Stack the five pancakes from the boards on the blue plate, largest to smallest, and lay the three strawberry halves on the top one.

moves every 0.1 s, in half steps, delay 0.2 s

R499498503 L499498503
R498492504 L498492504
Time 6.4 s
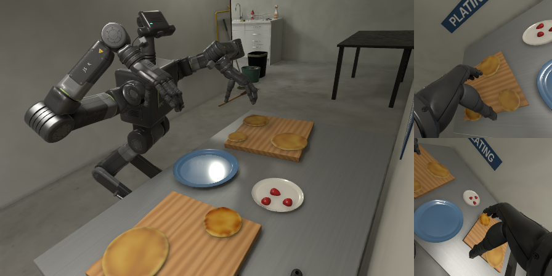C528 R458568433500600500594500465096t515488623i521606624m504606625r487607622l472604602e379568416 L524597505500600500406500534096t515512623i521394624m504394625r487393622l472396602e526560589

R498480504e490482503 L498480504e499506494
R496464505499500498500e484460508 L497464502499500498500e498504492
R496452505e477442512 L497452502e492494491
R496446505e474430516 L498446504e490488492
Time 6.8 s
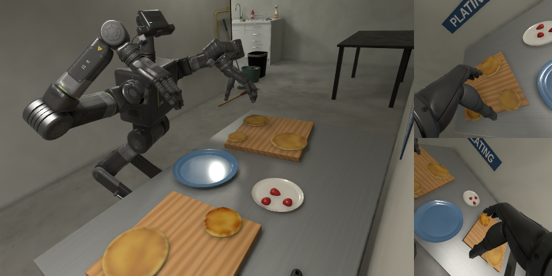C528 R458565433500600500594500466096t515488623i521606624m504606625r487607622l472604602e377563417 L523593505500600500406500534096t515512623i521394624m504394625r487393622l472396602e525560588

R499450503e478434513 L499450503e490482495
R501458502e483446510 L499460503e490478495
R501462502e484452508 L501464502e491480496
R501462502e485452507 L501464502e491478496
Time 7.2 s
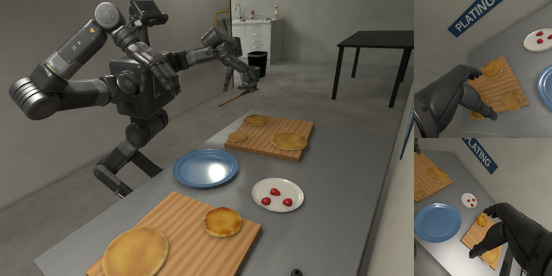C528 R458554433501600500594499466096t515488623i521606624m504606625r487607622l472604602e372549420 L523583505500600500406500534096t515512623i521394624m504394625r487393622l472396602e523556587

R501460502e486448508 L499460503e491476496
R499464503e488452507 L499464503e491478496
R501460502e490450506 L501462502e491478496
R501456502e490446506 L501460502e491478494
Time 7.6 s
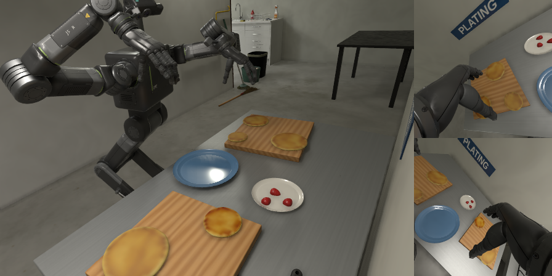C528 R458546433500600500594500465096t515488623i521606624m504606625r487607622l472604602e369537422 L523575505500600500406500534096t515512623i521394624m504394625r487393622l472396602e521551586

R504456502e491444508 L501458502e490480492
R504460502e492448507 L501462502e492486491
R501468502e493456504 L501470502e492492491
R501480502500500500500e495472499 L503482501e492504491
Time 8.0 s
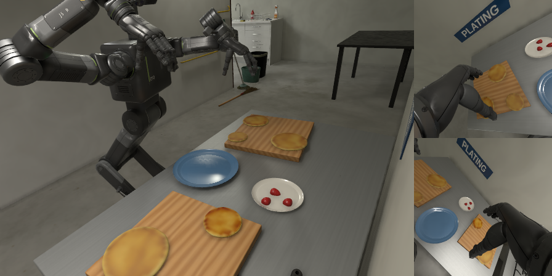C528 R458537433500600500594500466096t515488623i521606624m504606625r487607622l472604602e367525424 L523566505500600500406500534096t515512623i521394624m504394625r487393622l472396602e520547585

R502494503 L501496502501500502500e496512493
L501502502e499510494
R501498502
hold
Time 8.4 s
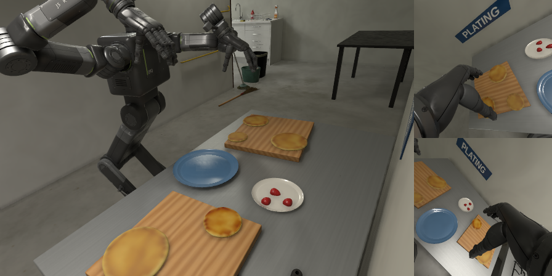C528 R458536433500600500594500466096t515488623i521606624m504606625r487607622l472604602e367521424 L523565505499600501406499535096t515512623i521394624m504394625r487393622l472396602e519549584

hold
B501499497
B504498488
B509495475
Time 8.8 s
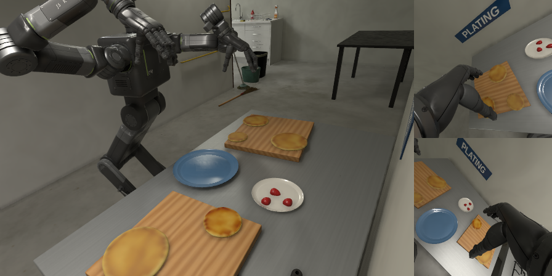C528 R458535433500600500594500465096t515488623i521606624m504606625r487607622l472604602e366521424 L523564505499600500406499535096t515512623i521394624m504394625r487393622l472396602e519549583

B514492461
B518489449
L503500498500500500500 B521487440
B524485433
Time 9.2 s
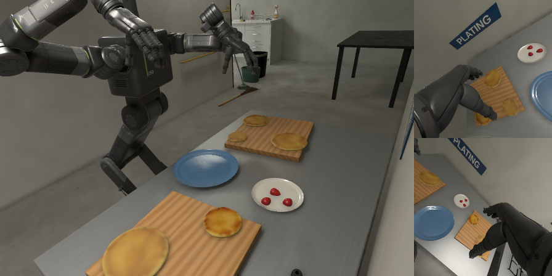C528 R449535424500600500589500455096t515488623i521606624m504606625r487607622l472604602e357521425 L522564488500600500411500545096t515512623i521394624m504394625r487393622l472396602e526549566

B525484428
B525484426
B524485428
B523486433
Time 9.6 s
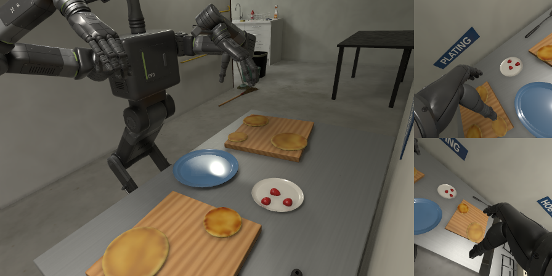C528 R429536408500600500578500437096t515488623i521606624m504606625r487607622l472604602e339521430 L514565456500600500422499563096t515512623i521394624m504394625r487393622l472396602e535549532

B521486438
B518489448
B514492460
B510494472
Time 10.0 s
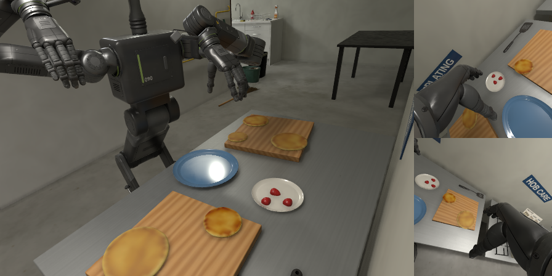C528 R409536399500600500565500424096t515488623i521606624m504606625r487607622l472604602e325521437 L501565430500600501435499576096t515512623i521394624m504394625r487393622l472396602e536549502

B505497487
hold
hold
hold
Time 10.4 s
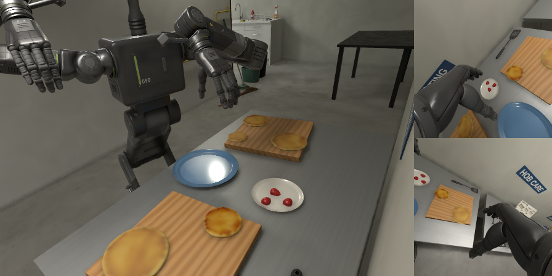C528 R403536398500600500561500420096t515488623i521606624m504606625r487607622l472604602e321521440 L497564424500600501439499580096t515512623i521394624m504394625r487393622l472396602e536549493

hold
hold
hold
hold
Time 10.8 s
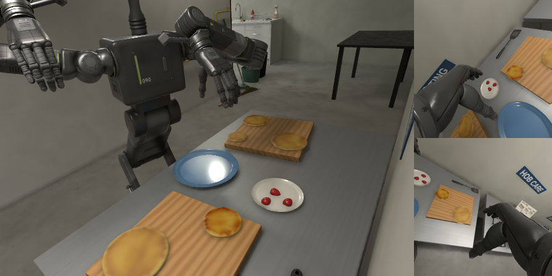C528 R403535398500600500561500421096t515488623i521606624m504606625r487607622l472604602e321521440 L497564424500600500439500580096t515512623i521394624m504394625r487393622l472396602e535549493

hold
R504512500496498498500t500501500i500499500m500499500r500499500l500499500 L515506510501498502500t500499500i500501500m500501500r500501500l500501500e513492513
R506528494495496496500t500506501i500494501m500493500r500493500l500495503 L527514514504496502500t500494501i500506501m500507500r500507500l500505503e521486523
R508534490495496496500t500512501i500489501m500488500r500488500l500492504 L532516518505496504500t500488501i500511501m500512500r500512500l500508504e524486528
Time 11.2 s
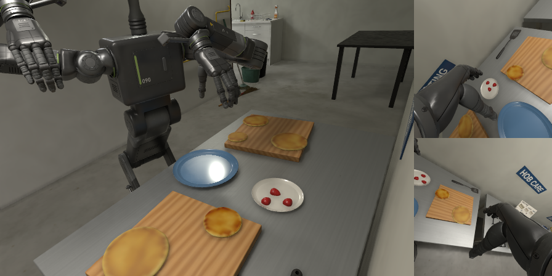C528 R403537398501600499561498421096t515488623i521605624m504606625r487606622l472604602e321523439 L498565425499600501439499579096t515512623i521395624m504394625r487393622l472396602e536548494

R506534491493496497500t500515501i500486501m500488500r500488500e519604446 L532516518505498504500t500485501i500514501m500512500r500512500e522490529
R509534492492494495500t500513500i500488500m500488500r500488500l501493503 L535516519505496504500t500487500i500512500m500512500r500512500l501507503e522490529
R513534490494494494500t500512500i500489500m500488500r500488500l501493503e562638429 L533516515505496504500t500488500i500511500m500512500r500512500l501507503e523490530
R511534491494496494500t500513500i500489500m500488500r500488500l500489503e553612456 L534518517505496504500t500487500i500511500m500512500r500512500l500511503e518490529
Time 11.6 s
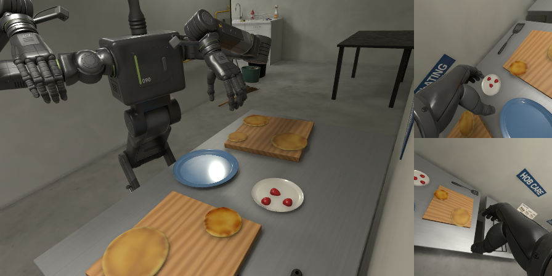C528 R405544395505600494564493423072t515504624i521590626m504592625r488592622l472595607e325545428 L505569428497600504437495577072t515496624i521410626m504408625r488408622l472404607e542546500

R510544489492494495500t500513500i500488500m500488500r500488500l500486502e545606482 L542522523506496506500t500487500i500512500m500512500r500512500l500514502e525496534
R515576482487490489500t500511500i500488500m500488500r500488500l500488500 L568536538510492508500t500489500i500512500m500512500r500512500l500512500e533514555
R519606474482488485500t500499500i500499500m500499500r500494500l500492499 L594552551513488513500t500501500i500501500m500501500r500506500l500508499e538530570
R521624469480486482500t501510498i500494499m500497499r500495500l500493500 L610562557514486515500t501490498i500506499m500503499r500506500l500507500e537536580
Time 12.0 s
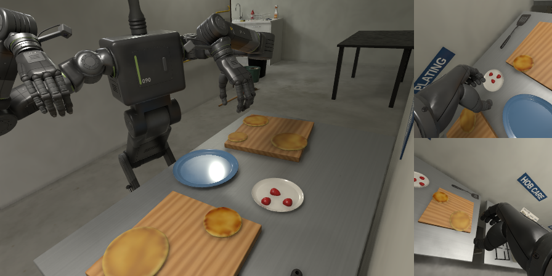C528 R408556391512599488567483428042t515519624i521575626m504576625r488576622l473580610e337572422 L515575433492599509434488574042t515481624i521425626m504424625r488424622l473420610e547546509

R521624466479486480500t500501500i500496500m500497500l500499500 L612560558514486515500t500499500i500504500m500503500r500503500l500501500e530532580
R520628464480486479500t500503500m500495500l500497500 L611562559514486515500t500497500l500503500e523530577
R519626465481486481500t500500501i500499500m500500501r500499500 L608560558514486515500t499500500i500501500m500500501e517524567
R520630464480484479500t501517496i500491498m500496499 L611564559515486517500t501483496i500509498m500504499e513520560
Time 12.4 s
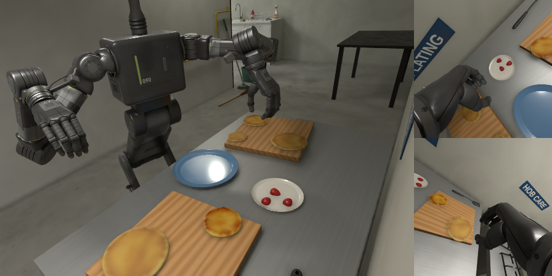C528 R413583383528593477570464438035t515522624i521570626m504572625r488572622l472575609e347606443 L538588446479596518429472565034t515478624i521430625m504427625r488429622l473425609e554553527

R522626463482484478500t500501500i500501500m500498500 L610562557514488515500t500499500i500499500m500502500
R521616466483486480500i500502501 L611562556514488515500t500494499i500503499m500504499
R517602471486488481500i500505501 L611564556512486516500t499508502i500495501m500500501
R513574478489492486500i500501500 L611564559512486516500
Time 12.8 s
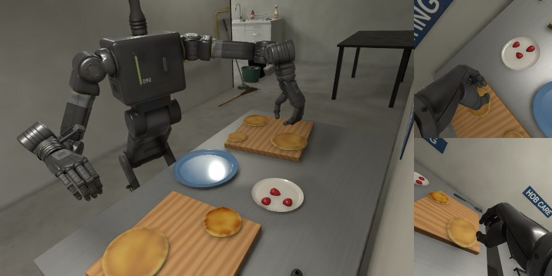C528 R418609375545584470569446452028t515527624i521569625m504570625r488571622l472573609e355619462 L561602458466590526428457554025t515471623i521432625m504430625r488429622l473427609e556557538

R508544486493496492500 L608562558512486516500i500497501m500499500
R504516495496498498500 L600558554509488515500
L589552547508488514500
R498498501 L562536533505492509500
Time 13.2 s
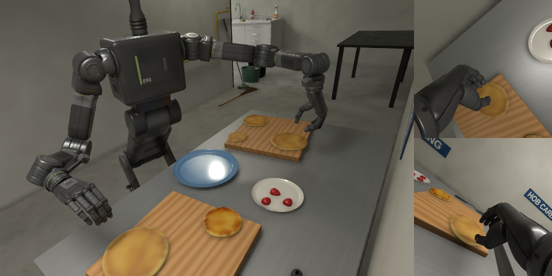C528 R420621372552579467567439458032t515524624i521570625m504570625r488571622l472573609e358621466 L584615471451582529430443543032t515476624i521430626m504430625r488429622l473427609e556561538

L536520520503496505500
L515508510503498501500
hold
hold
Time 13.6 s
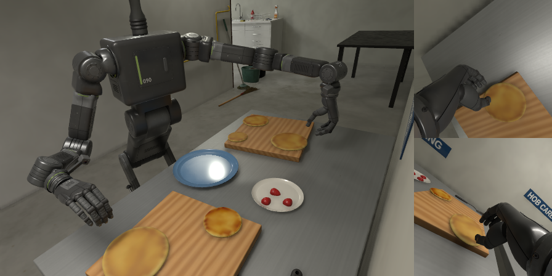C528 R420621372552579467567439458032t515524624i521570625m504570625r488571622l472573609e358621466 L593621476445578529431438538032t515476624i521430626m504430625r488429622l473427609e555562532

hold
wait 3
L500496500
R498496501 L500494500
hold
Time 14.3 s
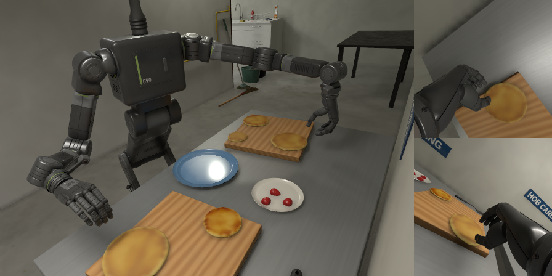C528 R420621372552579467567439458032t515524624i521570625m504570625r488571622l472573609e358621466 L593621476446579529431439538032t515476624i521430626m504430625r488429622l473427609e555562532

hold
R499502498
R504522495
R511544491499498498500
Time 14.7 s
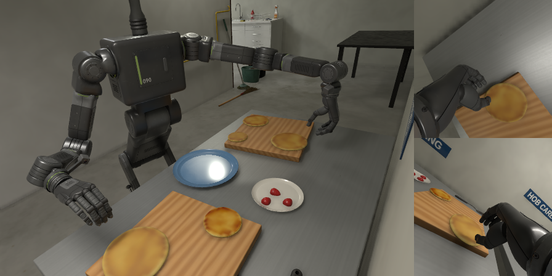C528 R420620372552579467567439458032t515524624i521570625m504570625r488571622l472573609e358621466 L593621475446579529431439538032t515476624i521430626m504430625r488429622l473427609e555562532

R514560489e528508504
R514564489e531508505
R514554492
R512540493
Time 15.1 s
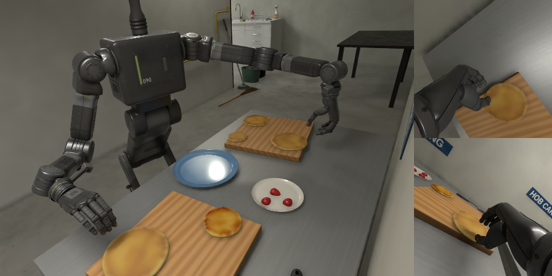C528 R422631370553579467567438459032t515523624i521570625m504570625r488571622l472573609e363622466 L593620475446579529431439538032t515476624i521430626m504430625r488429622l473427609e554562532

R515522491 L498498501
R517508490t500503500i500498500m500497500r500497500l500497500
R510502494t500502500i500499500m500499500 L498498501
R500502500t499500500i500498500m500498500l500498500
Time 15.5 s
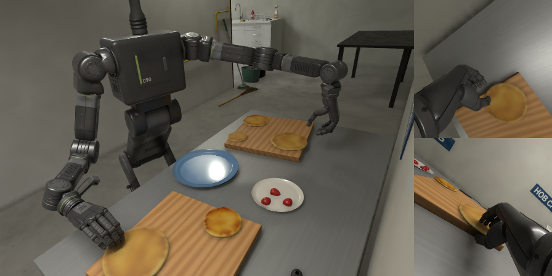C528 R426638367553578467567438459032t515524624i521570625m504570625r488571622l472573609e367623465 L593621475446579530431439538032t515476624i521430626m504430625r488429622l473427609e554562532

R497500502t500502500i500499500r500494500l500495500
R495498503
R495496503l500496500
R494494501t500502500i500499500m500499500r500498500l500498500
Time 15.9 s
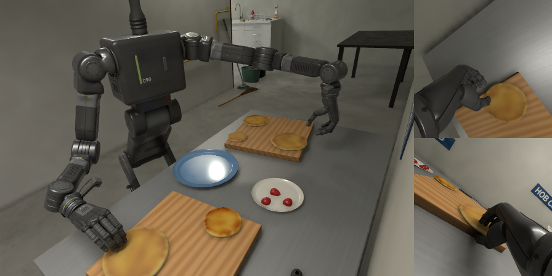C528 R426639367552579467567438459029t515524624i521568625m504568625r488566622l472568609e367623465 L593621475446579529431439538032t515476624i521430626m504430625r488429622l473427609e554562532

R494494501l500498500
R495492503t500502500i500498500m500498500r500498500l500498500
R497492502t500507500i500493500m500492500r500495500l500495500
R498490501t500505500i500492500m500495500
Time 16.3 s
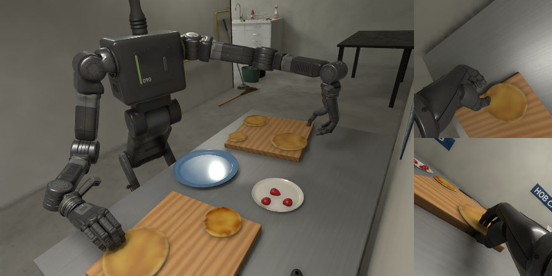C528 R425638368552579467567438459026t515526624i521567625m504567625r488562622l472564609e366623465 L593621475446579529431439538032t515476624i521430626m504430625r488429622l473427609e554562532

Rt500505500i500495500m500494500
Rt500501500i500499500m500499500r500498500l501498500
Rt500503499i500499499m500499499r500497500l501497500
Rt500504499m500499499r500497500l500497500
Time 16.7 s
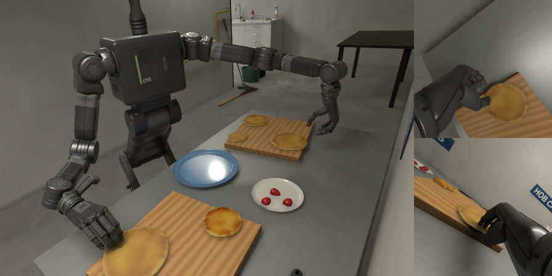C528 R425637368552579467567438459015t515531625i521560626m504560626r488558622l472560609e366623465 L593621475446579529431439538032t515476624i521430626m504430625r488429622l473427609e554562532

Ri500499500m500499500
hold
hold
hold
hold
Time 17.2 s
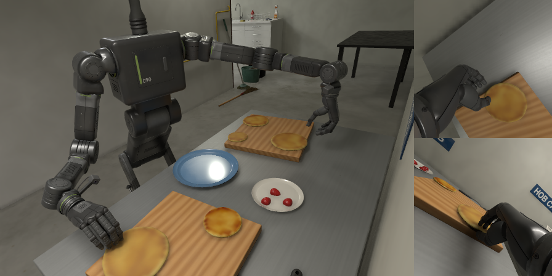C528 R425637368552579467567438459012t515532624i521559625m504559625r488555622l472557609e366623465 L593621475446579529431439538032t515476624i521430626m504430625r488429622l473427609e554562532

Rt500501500r500502500l500502500
Rt500499500i500502500m500502500r500506500l500506500
Ri500503500m500503500r500508500l500507500
Rt500499500i500503500m500503500l500506500
hold
Rt500501500i500497500m500497500r500496500l500496500
Ri500495500m500495500r500495500
